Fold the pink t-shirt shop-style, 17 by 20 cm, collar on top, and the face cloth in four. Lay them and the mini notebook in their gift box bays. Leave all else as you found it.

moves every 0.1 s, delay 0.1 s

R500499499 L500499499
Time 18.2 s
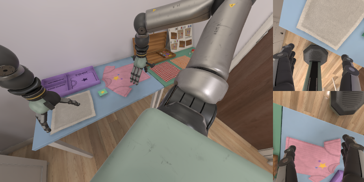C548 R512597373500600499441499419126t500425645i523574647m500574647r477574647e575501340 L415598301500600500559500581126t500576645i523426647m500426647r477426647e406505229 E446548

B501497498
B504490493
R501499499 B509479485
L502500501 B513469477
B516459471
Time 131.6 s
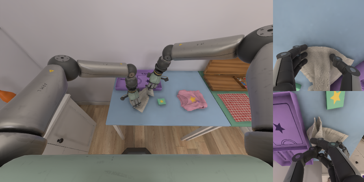C552 R529631363475597500500500400000t500500640i523487640m500511651r477487640e594527312 L498656344504600497449505586062t500541645i523461647m500461647r477461647e435553320 E500552

L499504500
L499503499
L499502499
hold
Lt500501501
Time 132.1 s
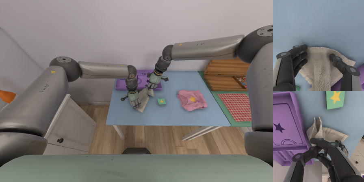C552 R529631363475597500500500400000t500500640i523487640m500511651r477487640e594527312 L499657345504600498449504586061t500540645i523461647m500461647r477461647e435554320 E500552

hold
Lt500498501i500502500m500502500r500502500
Lt500495501i500505500m500505500r500505500
Lt500495500
Lt500495500i500505500m500505500r500505500
Lt500495500i500505500m500505500r500505500
Lt500495500i500506500m500505500r500505500
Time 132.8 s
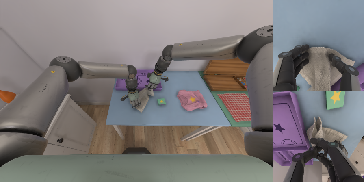C552 R529631363475597500500500400000t500500640i523487640m500511651r477487640e594527312 L498657345504600498449504586054t500537645i523467647m500466647r477466647e435554320 E500552

Lt500495500i500506500m500506500r500505500
Lt500495500i500506500m500506500r500506500
Lt500495500i500506500m500506500r500506500
Lt500495500i500506500m500506500r500506500
Lt500495500i500506500m500506500r500506500
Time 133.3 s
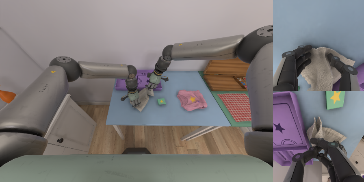C552 R529631363475597500500500400000t500500640i523487640m500511651r477487640e594527312 L498657345504600498449504586042t500534645i523475647m500473647r477474647e435554320 E500552

Lt500495500i500506500m500506500r500506500
Lt500495500i500506500m500506500r500506500
Lt500495500i500506500m500506500r500506500
Lt500495500i500506500m500506500r500506500
Lt500495500i500506500m500506500r500506500
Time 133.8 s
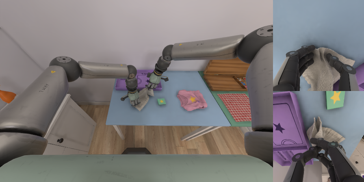C552 R529631363475597500500500400000t500500640i523487640m500511651r477487640e594527312 L499657345504600498449504586032t500530645i523483647m500481647r477481647e435554320 E500552

Lt500494500i500506500m500506500r500506500
Li500506500m500506500r500506500
Lt500495500i500506500m500506500r500506500
Lt500495499i500506499m500506499r500507499
Lt500494499i500506499m500507499r500507499
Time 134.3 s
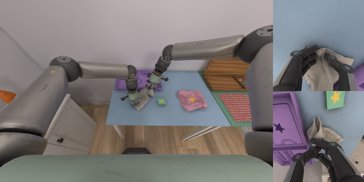C552 R529631363475597500500500400000t500500640i523487640m500511651r477487640e594527312 L499657345504600498449504586018t500525645i523492647m500489647r477489647e435554320 E500552

Lt500495500i500506500m500506500r500507500
Li500505500m500506500r500506500
Lt500496500i500505500m500506499r500506499
Lt500501500m500507499r500506499
Lt500498500i500501500m500503499r500502499
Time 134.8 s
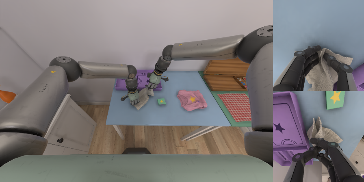C552 R529631363475597500500500400000t500500640i523487640m500511651r477487640e594527312 L499657345504600497449504586011t500522645i523499647m500494648r477497647e435554320 E500552

Lt500489496i500505497m500507497r500506497
Lt500479492i500510495m500512494r500510495
Lt500473488i500513493m500515492r500513493
hold
Lm500516493
hold
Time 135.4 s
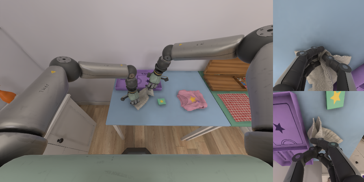C552 R529631363475597500500500400000t500500640i523487640m500511651r477487640e594527312 L499657345504600497449504586006t500517644i523508642m500493647r477503644e435554320 E500552

Lr500509496
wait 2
L499499498
L499496498500501500500t500477489m500517492
L498493499501501500500
R499498498 L498490500501501500500m500518492
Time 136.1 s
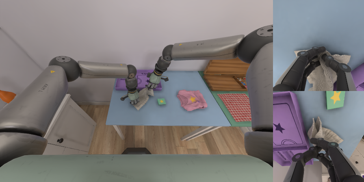C552 R529631363475597500500500400000t500500640i523487640m500511651r477487640e594527312 L498656345504600498450504586006t500516644i523509641m500492647r477504644e434553319 E500552

R499498498500500499500 L498488500501502501500
R500498499 L499487500502502501500
R500498499 L499487501502502500500i500503499
R500498499500501499500 L497487502502503500500r500509495
R499498499501501498500 L497488502501504501500
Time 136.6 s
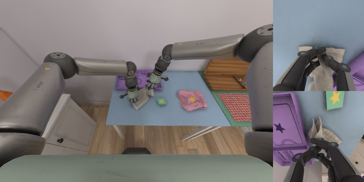C552 R529631363476597500499500400000t500500640i523487640m500511651r477487640e593526312 L497649346504600500453501588006t500516644i523510641m500492648r477504644e433549319 E500552

R499498499502500498500 L496489502501504501500
R499498498502500498500 L496489503502504501500
R499498499502500497500t500513491 L495489503502505501500
R499498499 L494489503502505501500
R499498499501500498500 L493489504502505501500
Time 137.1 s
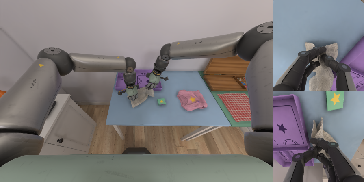C552 R529630363480598503500503400000t500500640i523487640m500511651r477487640e592525312 L495644348502600503461498592006t500515643i523511641m500492648r477504644e432544319 E500552

R499498499502501497500 L493489505502505501500
R499497499502501497500 L494490505502505501500
R499497499502500497500 L494490506502505501500
R499497500502500498500 L493490506502505501500
R500498499502500498500 L493491506502504501500
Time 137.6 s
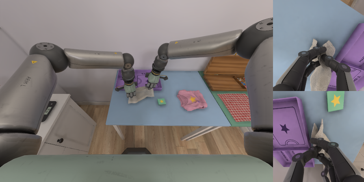C552 R529629363485599507499507400000t500500640i523487640m500511651r477487640e590523312 L492639352501600506470494595005t500515643i523511641m500492648r477504644e430540319 E500552

R500498499502500497500 L493491506502504501500
R499498499502500497500 L494491507503505501500
R499498499502500497500 L494491507503506501500e499491499
R499498499503501497500 L495492506503507501500e499491499
R499498499504501497500 L495492507504507501500
